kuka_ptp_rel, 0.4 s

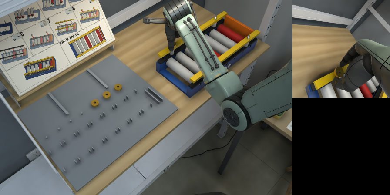R joints -26 15 102 -25 -90 39, 619 180 115, 0 0 -100, 94 -33 0, 22, tips 19 27 148, 20 85 150, 8 52 89, -14 49 79. Torso joints 790. Base. Camera -195 378 855, 60 -7 -80, -12 -99 -1

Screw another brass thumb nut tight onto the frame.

PTP_REL {A1 -1.13, A2 1.06, A3 4.31, A4 1.54, A5 -3.58, A6 -4.84}
GRIP(22.0)
